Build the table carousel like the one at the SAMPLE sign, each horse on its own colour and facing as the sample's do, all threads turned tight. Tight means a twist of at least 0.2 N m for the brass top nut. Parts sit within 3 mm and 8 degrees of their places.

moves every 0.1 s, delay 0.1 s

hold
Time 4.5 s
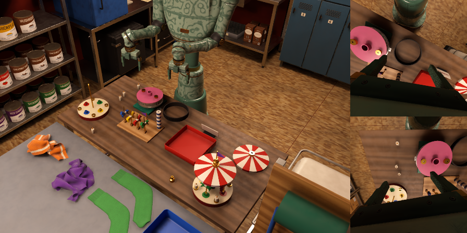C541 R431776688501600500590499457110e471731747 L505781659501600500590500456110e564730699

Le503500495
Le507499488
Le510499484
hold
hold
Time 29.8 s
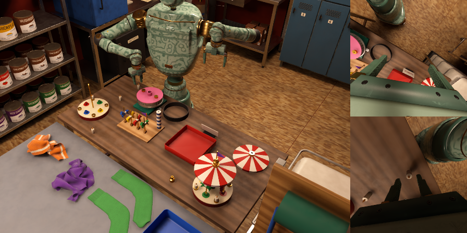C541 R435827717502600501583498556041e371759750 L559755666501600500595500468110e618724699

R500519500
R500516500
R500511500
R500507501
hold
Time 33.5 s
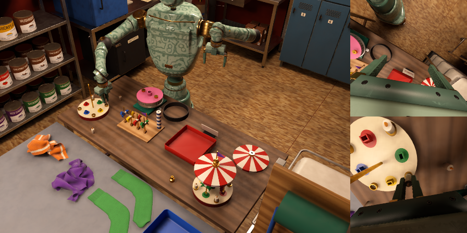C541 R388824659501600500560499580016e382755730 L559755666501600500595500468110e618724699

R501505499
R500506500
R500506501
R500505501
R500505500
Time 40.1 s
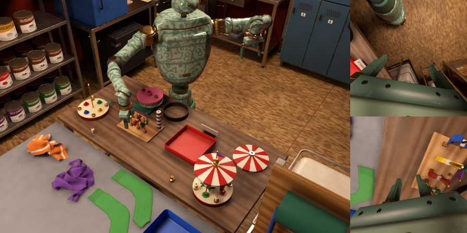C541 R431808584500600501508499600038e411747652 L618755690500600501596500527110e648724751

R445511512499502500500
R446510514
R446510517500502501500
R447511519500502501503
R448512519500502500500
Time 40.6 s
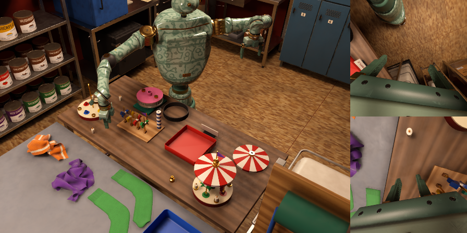C541 R402814591500600501511499599040e400747661 L618755690500600501596500527110e648724751

R449513519
R455515518500501500500
R463515515
R476514510
R487511505
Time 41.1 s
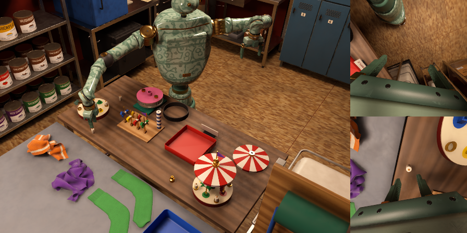C541 R378821599500600501513499599041e395749667 L617755690500600501596500527110e648724751

R495507502
hold
hold
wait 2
R501503500
R501508500
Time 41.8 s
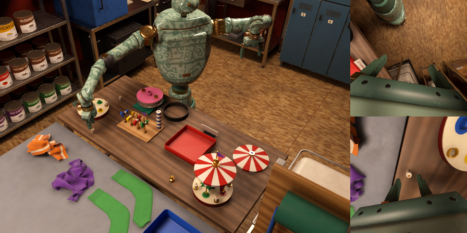C541 R376824600500600501513499599041e396750667 L618755690500600501596500527110e648724751

R501515501500500501500
R500520501
R500520501
R500517500
R500512500
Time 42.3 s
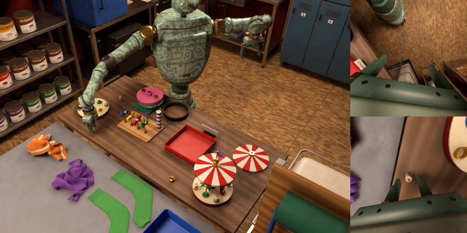C541 R376832600499600501513499599041e399755665 L617755690500600501596500527110e648724751

R500507500
hold
hold
R500500500500500500460
R500500500500500500460
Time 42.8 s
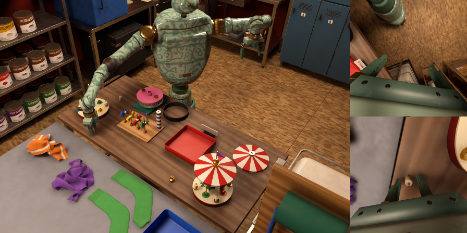C541 R377835600499600501513499599041e400756664 L618755690500600501596500527110e648724751

R500499500500500500479
hold
hold
hold
R500494501e496493501
R500487502
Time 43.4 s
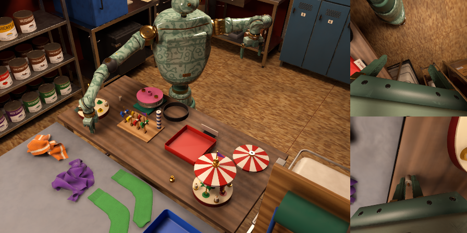C541 R376835600499600501513499599016e400756664 L618755690500600501596500527110e648724751

R498481509
R497477519
R495477533
R494480543
R493484547
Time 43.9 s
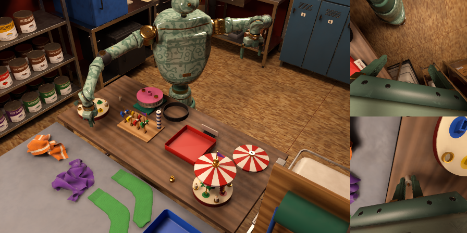C541 R375826608498600501513500599016e389747675 L618755690500600501596500527110e648724751

R493488547
R494494542
R495499535
R497504522
R498507512
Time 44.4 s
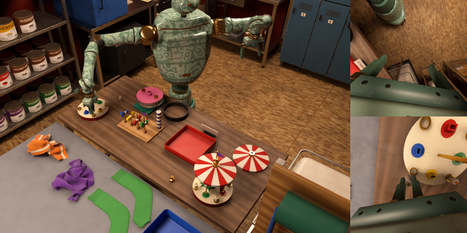C541 R372821631499600501513499599016e379730694 L618755691500600501596500527110e648724751

hold
hold
hold
hold
R500500500
R500502500
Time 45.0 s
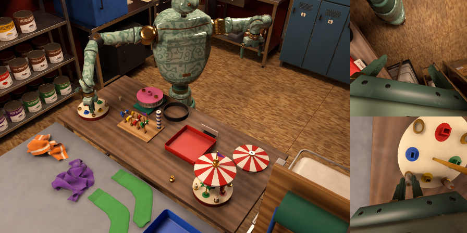C541 R371823633500600501513499599016e379730694 L618755690500600501596500527110e648724751

R500504500
R500505500
R501505500
R501505500
R500506501
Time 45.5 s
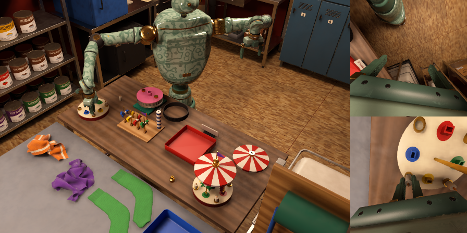C541 R372826633500600501513499599016e379732693 L618755690500600501596500527110e648724751

R500506501
R500505500
R500505500
R500505500
R500504501
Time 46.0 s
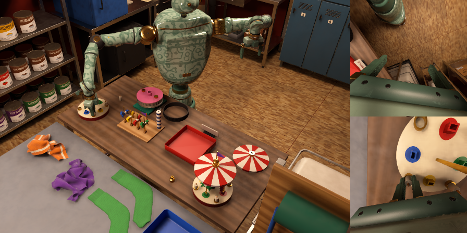C541 R372828633500600501513499599016e380733693 L618755690500600501596500527110e648724751

hold
hold
R499500500500500500500
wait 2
R500500500
R500500500500500500516
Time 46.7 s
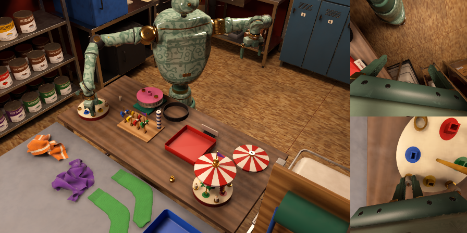C541 R371828633500600501513499599016e380733693 L618755690500600501596500527110e648724751

hold
R500500500
R500497500
R500492500
R500480500
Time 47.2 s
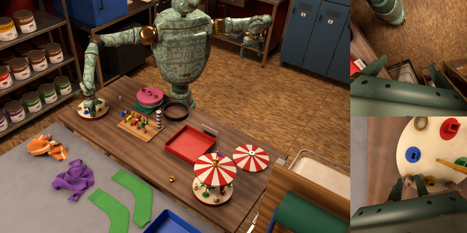C541 R371828633500600501513499599032e379732693 L618755690500600501596500527110e648724751

R500467500
R500456500
R501452500
R501450500
R500450500
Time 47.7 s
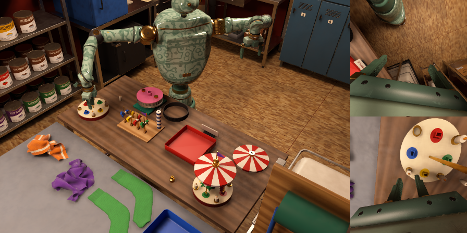C541 R372808632499600501513499599032e378724700 L618755690500600501596500527110e648724751

R500449500
R500450500
R500454500
R500462500e500497503
R500472500
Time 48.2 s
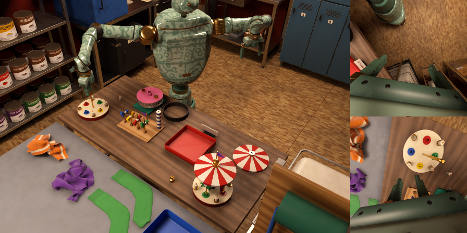C541 R371783632499600501513499599032e378718704 L618755690500600501596500527110e648724751

R500482499
R500490500
hold
hold
R500500500500499500500
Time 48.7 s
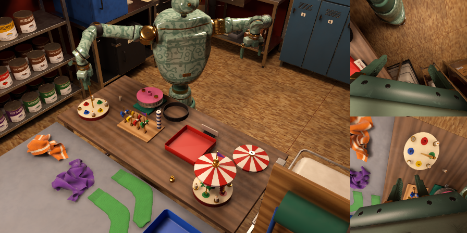C541 R371776632499600501514499599032e378718704 L618755690500600501596500527110e648724751

B495499497
B484496489
B470494480
B464493476
B466493478
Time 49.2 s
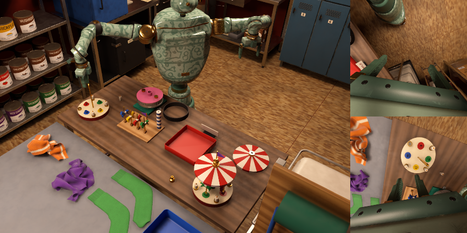C541 R364776644499600501516499599032e372718719 L612756693500600501597500524110e644724754

B479495486
hold
hold
hold
hold
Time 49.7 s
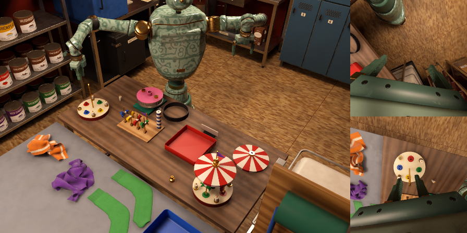C541 R357776656500600501520499598032e369718728 L606756697500600501598500520110e641724755

hold
hold
hold
R507501503
R515503508
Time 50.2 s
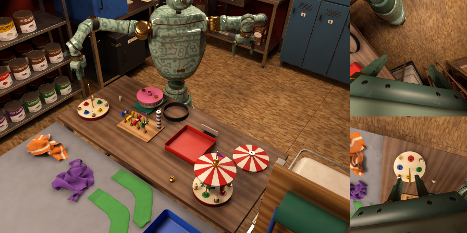C541 R357776656499600501520499598032e369718728 L606755697500600501598500520110e641724755

R527505515
R538508520500501500503
R546510524
R549511525500501499504
R549513525
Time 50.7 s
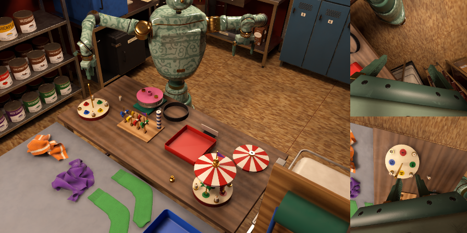C541 R375780665499600501521500598036e370710738 L606755697500600501598500520110e641724755

R548516525501501499500e502495511
R545523523e500501504
R541531521500501499503e499505497
R535539518500501499500e497509490
R528545514e495514484
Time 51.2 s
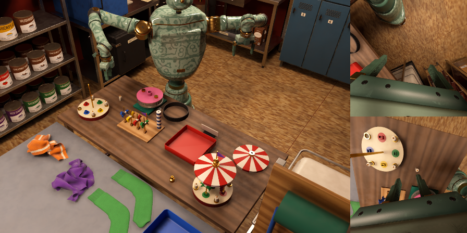C541 R396790677499600501522499598039e371709740 L606755697500600501598500520110e641724755

R521550511500501499500
R515551508
R509547505
R504541503500500500503
R502529502
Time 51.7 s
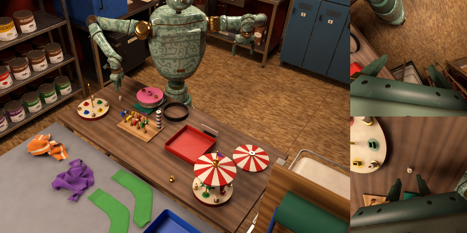C541 R406815682501600501524499597039e368719729 L606755697500600501598500520110e641724755

R501518501
R500508500
hold
hold
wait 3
R500499500
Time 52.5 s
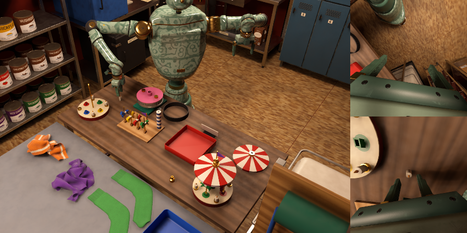C541 R407824683501600501524499597042e368724725 L606755697500600501598500520110e641724755

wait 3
R500503501
R500508501
R500514501
R500519501
R500519500
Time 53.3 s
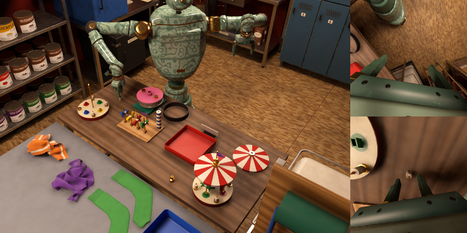C541 R407827683501600501524499597042e368725723 L606755697500600501598500520110e641724755

R500516500
R499511501
R500507501
R500503500
hold
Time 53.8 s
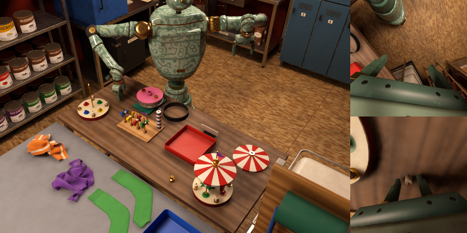C541 R407834683501600501524499597042e368730720 L606755697500600501598500520110e641724755

hold
R500499500500501500460
R500499500500501500460
R500500500500500500478
hold
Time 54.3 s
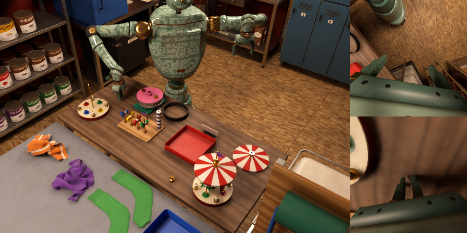C541 R407835683501600501525499597016e368730720 L606755697500600501598500520110e641724755

hold
hold
R500492500
R499482500
R497467500
R493456499e500475523
